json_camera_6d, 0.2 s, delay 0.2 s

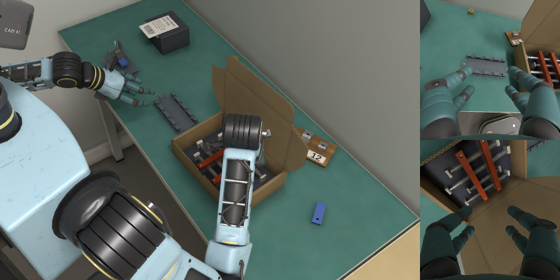R 90 10 1017, 13 12 98, -21 -97 14, 53, tips 19 -35 131, 19 35 131, -19 35 131, -19 -35 131. L -189 -131 1178, 68 15 72, 57 50 -65, 52, tips 18 35 131, 19 -34 131, -19 -34 131, -19 34 131. Base. Camera 1777, -1 -62 -78
{"right": {"position": [0.090, 0.010, 1.017], "rotation": [-0.969, 0.225, 0.106, -0.209, -0.968, 0.142], "gripper": 0.053, "thumb": [0.019, -0.035, 0.131], "index": [0.019, 0.035, 0.131], "middle": [-0.019, 0.035, 0.131], "ring": [-0.019, -0.035, 0.131]}, "left": {"position": [-0.189, -0.131, 1.178], "rotation": [0.460, -0.852, -0.252, 0.574, 0.501, -0.647], "gripper": 0.052, "thumb": [0.018, 0.035, 0.131], "index": [0.019, -0.034, 0.131], "middle": [-0.019, -0.034, 0.131], "ring": [-0.019, 0.034, 0.131]}, "base": [0.000, 0.000, 0.000]}

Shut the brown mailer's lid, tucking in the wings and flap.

{"right": {"position": [0.163, 0.034, 0.938], "rotation": [-0.936, -0.166, 0.310, 0.145, -0.985, -0.088], "gripper": 0.054, "thumb": [0.019, -0.035, 0.131], "index": [0.019, 0.035, 0.131], "middle": [-0.019, 0.035, 0.131], "ring": [-0.019, -0.035, 0.131]}, "left": {"position": [-0.109, -0.174, 1.114], "rotation": [0.652, -0.522, -0.550, 0.293, 0.842, -0.453], "gripper": 0.053, "thumb": [0.019, 0.035, 0.131], "index": [0.019, -0.035, 0.131], "middle": [-0.019, -0.035, 0.131], "ring": [-0.019, 0.035, 0.131]}, "base": [0.000, 0.000, 0.000]}
